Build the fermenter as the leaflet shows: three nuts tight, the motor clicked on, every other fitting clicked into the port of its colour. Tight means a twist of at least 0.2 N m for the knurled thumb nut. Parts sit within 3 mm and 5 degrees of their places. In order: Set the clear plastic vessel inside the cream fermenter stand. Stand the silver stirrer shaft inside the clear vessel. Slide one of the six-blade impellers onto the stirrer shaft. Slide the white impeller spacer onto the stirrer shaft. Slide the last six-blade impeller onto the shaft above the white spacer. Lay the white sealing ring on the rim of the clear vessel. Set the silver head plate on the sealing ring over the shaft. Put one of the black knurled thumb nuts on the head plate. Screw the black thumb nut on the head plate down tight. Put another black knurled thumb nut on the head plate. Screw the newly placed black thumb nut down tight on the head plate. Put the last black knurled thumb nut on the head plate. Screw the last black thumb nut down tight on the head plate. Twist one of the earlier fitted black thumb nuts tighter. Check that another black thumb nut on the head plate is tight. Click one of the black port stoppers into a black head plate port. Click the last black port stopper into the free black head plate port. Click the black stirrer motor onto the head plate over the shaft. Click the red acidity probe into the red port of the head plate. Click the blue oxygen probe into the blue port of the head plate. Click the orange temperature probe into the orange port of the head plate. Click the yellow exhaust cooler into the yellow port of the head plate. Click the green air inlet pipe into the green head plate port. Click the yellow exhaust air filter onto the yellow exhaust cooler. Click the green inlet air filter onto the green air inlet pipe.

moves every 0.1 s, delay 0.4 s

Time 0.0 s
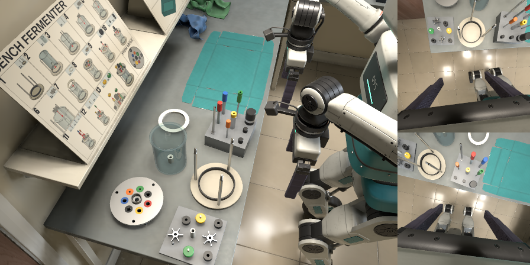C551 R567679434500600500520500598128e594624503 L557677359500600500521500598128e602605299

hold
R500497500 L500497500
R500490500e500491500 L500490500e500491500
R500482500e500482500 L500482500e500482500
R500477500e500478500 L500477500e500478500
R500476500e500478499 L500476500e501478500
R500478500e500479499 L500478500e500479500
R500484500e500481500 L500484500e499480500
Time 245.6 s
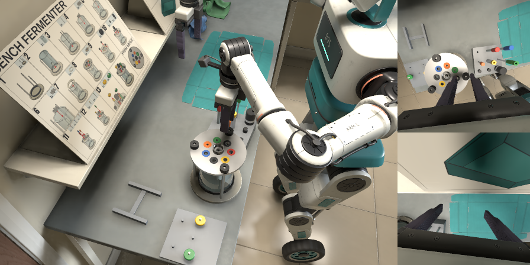C551 R492689506500600500542500591128e555627547 L520688408500600501528500596040e549631339

L492500496500469500500
L492500496500470500500
L493500497499470500500
L493500496499469500500
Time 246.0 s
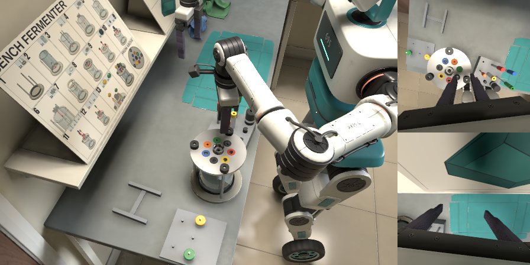C551 R492689506500600500542500591128e555627547 L517687406500600501482499598040e549629339

L492501496500469500500
L492501496500470500500e501495500
L492501496500470500500
L492501497500469501500
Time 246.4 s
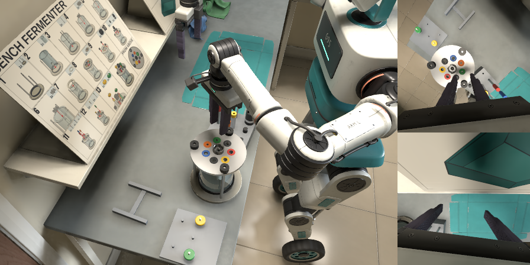C551 R492689506500600500542500591128e555627547 L513687405501600500439500580040e549629339

L493501497500469501500
L493501496500470500500
L492501496500470500500
L492501496500470500500
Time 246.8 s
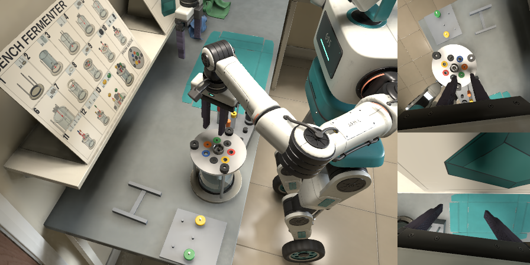C551 R492689506500600500542500591128e555627547 L510688403500600500410500543040e550628339

L492500496500469500500
L492500496500469500500
L493501497500470500500
L493501497500470500500
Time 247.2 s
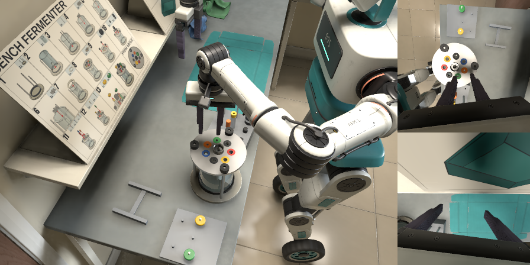C551 R492689506500600500542500591128e555627547 L506688401500600500400500498040e549628340

L492501496500469500500e500495502
L492501496500469500500
L492501496499470500500
L492501496499470501500
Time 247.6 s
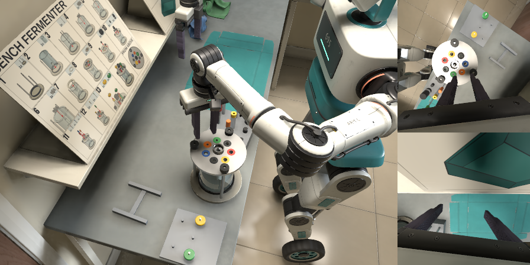C551 R492689506500600500542500591128e555627547 L503688400500600500412501453040e549627340

L491502496500473501500
L491503495500477500500
L492506496500484500500
L494507498500491500500
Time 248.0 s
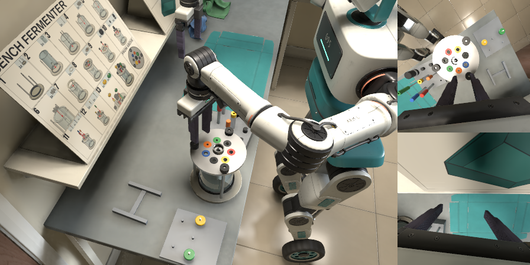C551 R492689506500600500542500591128e555627547 L499689398500600500442500418040e549626342

L497505499500496500500
hold
hold
hold
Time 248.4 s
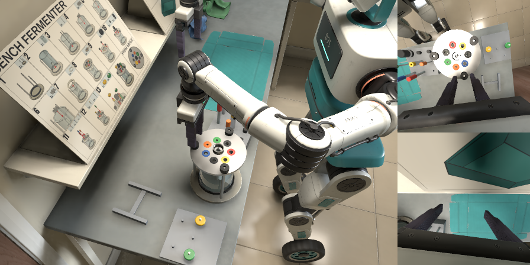C551 R492689506500600500542500591128e555627547 L496691396500600500465500406040e548627342

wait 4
L501510500
L501520500
L500518500
L500509500500500501472
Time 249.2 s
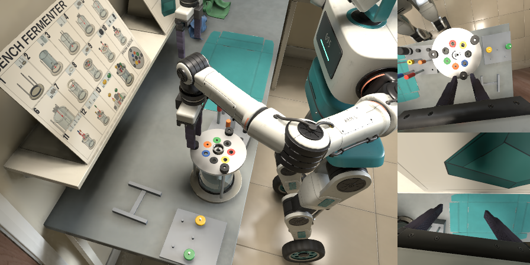C551 R492689506500600500542500591128e555627547 L496691396500600500466500406040e548627342

L500504500
L500501500500501500500
hold
hold
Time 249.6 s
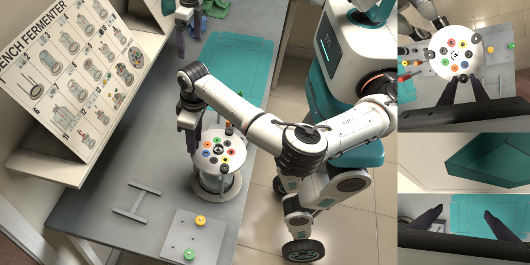C551 R492689506500600500542500591128e555627547 L496698396500600500466500406040e548630342

hold
hold
hold
L500500500500515500500
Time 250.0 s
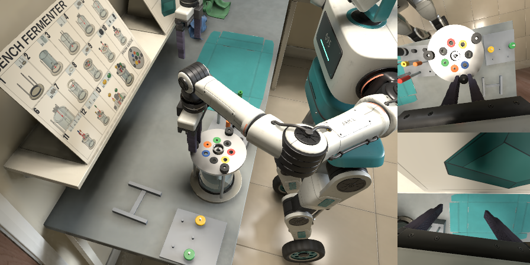C551 R492689506500600500542500591128e555627547 L496698396500600500465500406025e548630342

L500500500500530500500
L500500500500535500500
L500500500500535500500
L500500500500535500500e500499500
L500500500500535500500
L500500500500536500500
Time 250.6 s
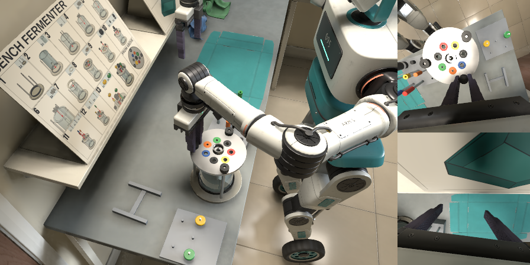C551 R492689506500600500542500591128e555627547 L496698396500600500435500424025e548631341

L500500500500536500500
L500500500500535500500
L500500500500535500500
L500500500500535500500
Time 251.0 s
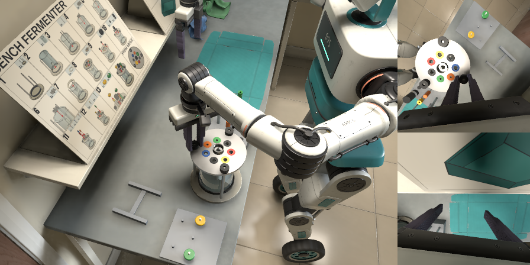C551 R492689506500600500542500591128e555627547 L496698396500600500405500469025e548631341

L500500500500535500500
L500500500500536500500
L500500500500536500500
L500500500500536500500e501498499
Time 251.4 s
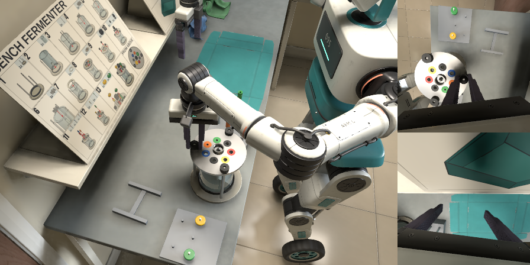C551 R492689506500600500542500591128e555627547 L496698396500600500402500521025e548632341

L500500500500488500500
hold
L500500500500490500500
hold
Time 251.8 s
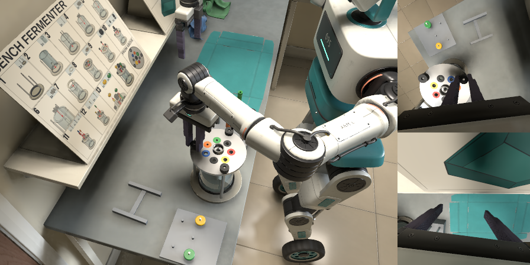C551 R492689506500600500542500591128e555627547 L496698396500600500426500567026e548633341

hold
L500500500500512500500
L500500500500524500500
L500500500500531500500
L500500500500531500500
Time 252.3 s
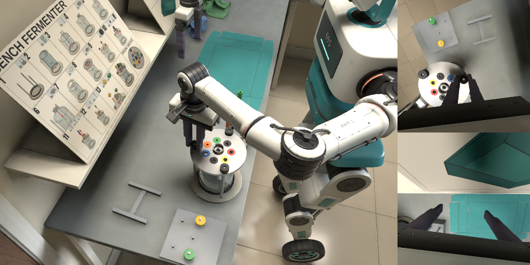C551 R492689506500600500542500591128e555627547 L496698396500600500413500549024e547632341

L500500500500520500500
L501500500500508500500
hold
hold
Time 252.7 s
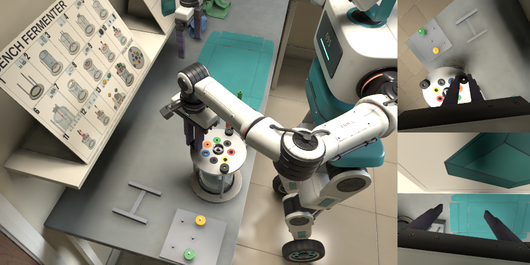C551 R492689506500600500542500591128e555627547 L496698396500600500436500577025e547633341

L501500500500502500511
hold
hold
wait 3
L499496500500500500500
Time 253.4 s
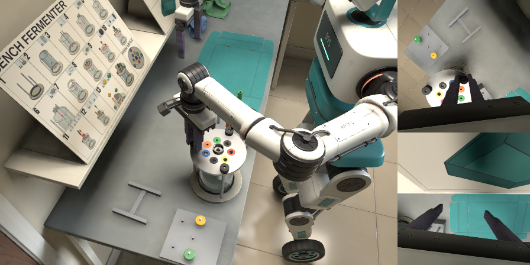C551 R492689506500600500542500591128e555627547 L496698396500600500441500580025e547633341

L499488500500498500500
L500482499500492500500
L502479497500485500500
L504481495500478500504
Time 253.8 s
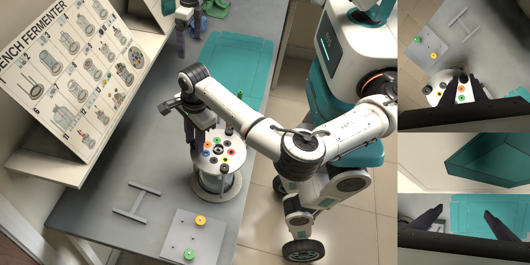C551 R492689506500600500542500591128e555627547 L496698396500600500442500581036e547633341

L507486494500473500500
L508492492500471500500
L509496491500471500500
L510498490500471500500
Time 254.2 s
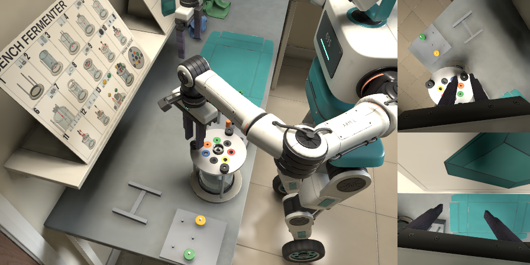C551 R492689506500600500542500591128e555627547 L496690395500600500429500570036e548629341

L511499490500471500500
L510500490500471499500
L510501491501471499500
L510502491500471500500
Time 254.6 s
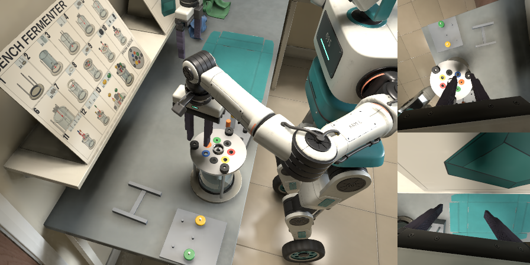C551 R492689506500600500542500591128e555627547 L500687392499600500406499534040e552628336

L510502490500471500500e510497490
L510501490500471500500
L510501491500470500500
L510501491500470499500
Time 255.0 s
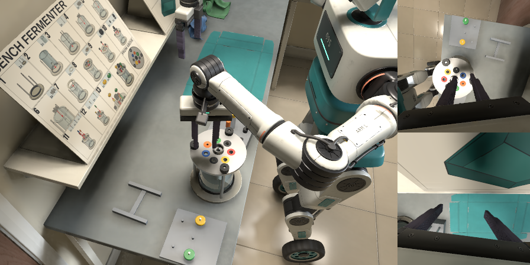C551 R492689506500600500542500591128e555627547 L505687387500600501401500490040e556629331

L510501490500471499500
L510501490500471500500
L510502490500471500500
L510502490500473500500
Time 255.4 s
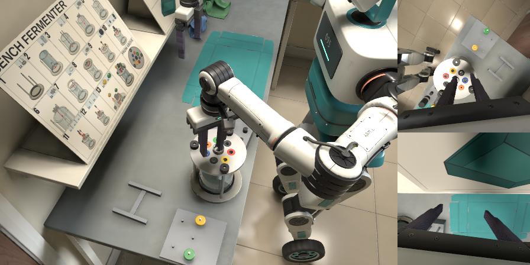C551 R492689506500600500542500591128e555627547 L509688383499600500415500447040e560628327

L511503490500477500500
L509505492500483500500
L507507494500490499500
L504506496500495499500
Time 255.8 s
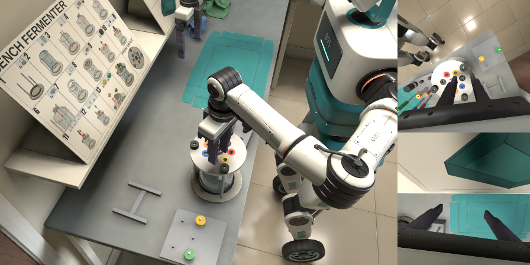C551 R492689506500600500542500591128e555627547 L513689379500600500446500416040e565629322

L501503498
hold
hold
hold
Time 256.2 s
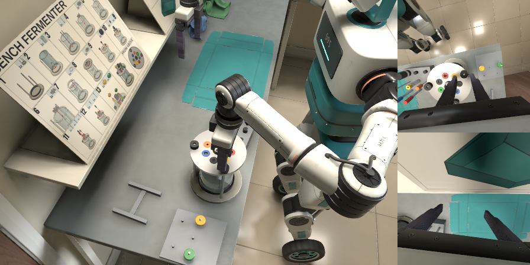C551 R492689506500600500542500591128e555627547 L517691375500600500466500406040e568630320

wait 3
L500511501e500500500
L500521501
L500518500
L500510500500500500472
L500504500500501501500
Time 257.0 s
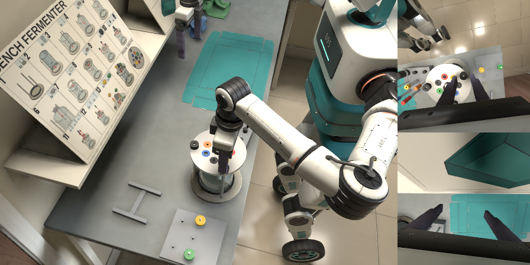C551 R492689506500600500542500591128e555627547 L517692375500600500466500406040e568630320

hold
L501500500500501500500
hold
hold
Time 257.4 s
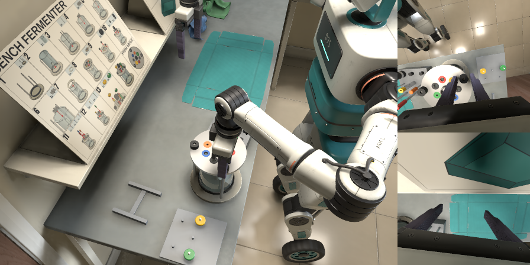C551 R492689506500600500542500591128e555627547 L517698375500600500466500406040e568632319

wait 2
L500499500500514500500
L500499500500528500500
L500500500499534500500
L500500500499533500500
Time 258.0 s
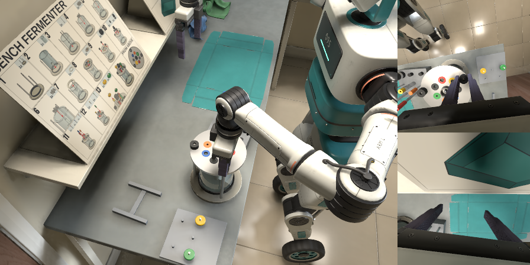C551 R492689506500600500542500591128e555627547 L517699375499600500465500406025e568632319

L500500501500525500500
L500500501500516500500
L500500500500512500500
L500500500500513500500
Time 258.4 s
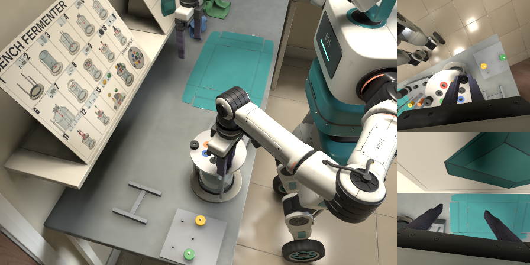C551 R492689506500600500542500591128e555627547 L517698375500600499433499426026e568633319

L500500500500498500500
hold
hold
hold
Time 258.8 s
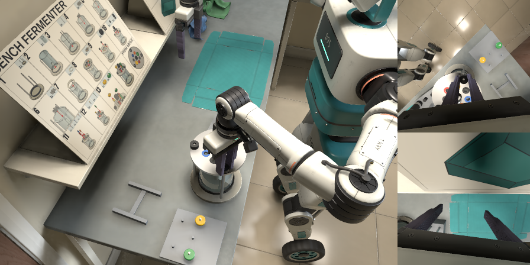C551 R492689506500600500542500591128e555627547 L517698375500600500418500443025e568633319

hold
L500500500500512500500
L500500500500524500500
L500500500499531500500
L500500500499530500500
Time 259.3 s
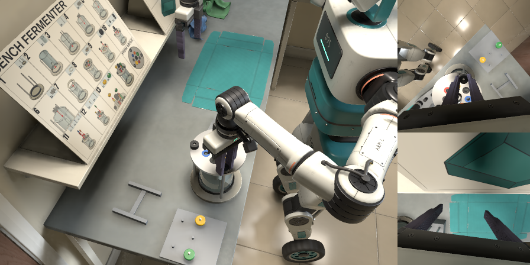C551 R492689506500600500542500591128e555627547 L517698375500600500420500440024e568633319

L500500500500520500500
hold
hold
hold
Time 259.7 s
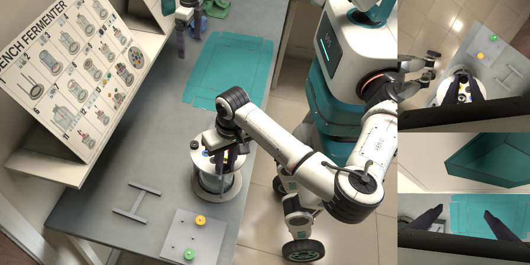C551 R492689506500600500542500591128e555627547 L517698375500600499405499469026e567634320

L500500500500501500510
hold
hold
hold
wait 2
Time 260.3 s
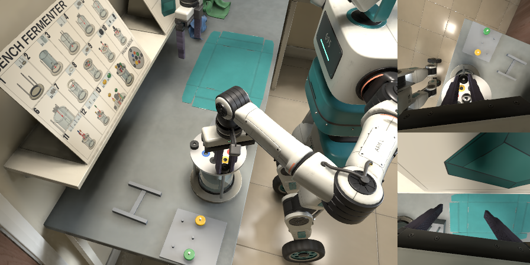C551 R492689506500600500542500591128e555627547 L517698375500600500402500480026e567634319

L500496500
L500488500500499500500
L503482506
L509479517e495487506
L515482530500501500494
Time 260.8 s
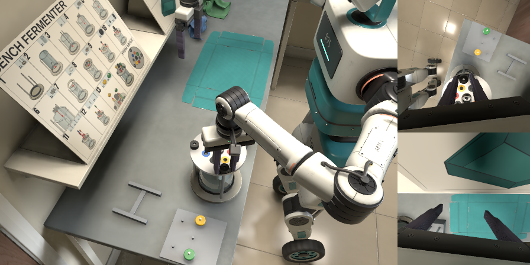C551 R492689506500600500542500591128e555627547 L517698375500600500402500481036e567634319

L519487541500502500500
L521493548500502500500
L521498550500502500500
L519502550501503499500
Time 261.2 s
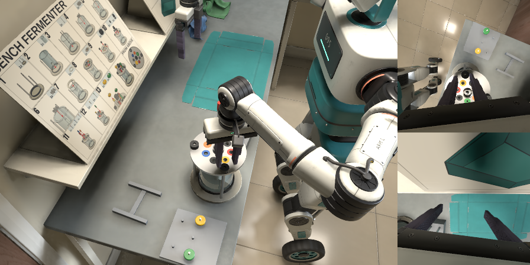C551 R492689506500600500542500591128e555627547 L520690380499600500402499480036e565630322

L517508550501503499500
L514518546501502500500e476499534
L512529541501502500500
L509539531501503499500
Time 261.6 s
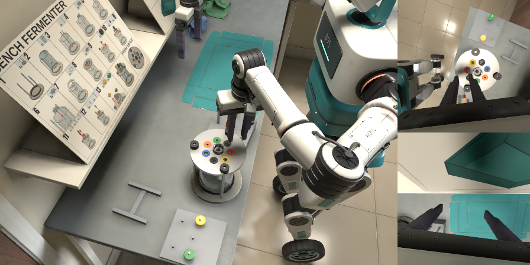C551 R492689506500600500542500591128e555627547 L529688401499600499401499484030e555626333

L505547519
L502548510501501500500
L501543504
L500533501
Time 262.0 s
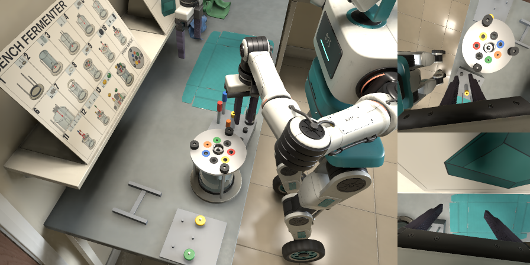C551 R492689506500600500542500591128e555627547 L536700421500600499401500488030e545629347

L500522500
L500512499500501501500
hold
hold
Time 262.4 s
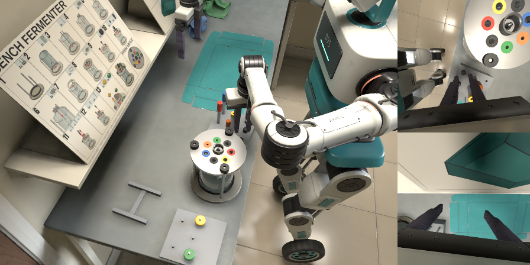C551 R492689506500600500542500591128e555627547 L536717424500600500401500489030e542639351

hold
hold
hold
hold
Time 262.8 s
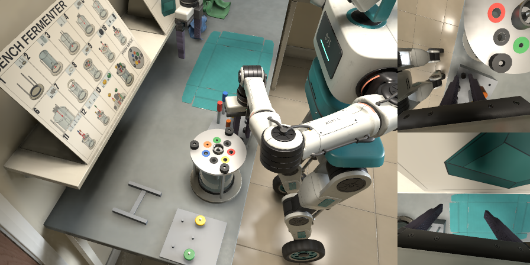C551 R492689506500600500542500591128e555627547 L536722424500600500401499490030e542641351

hold
L500507500500500499500
L500513500e499504502
L501514500
L501511500
L500509500
L500507500
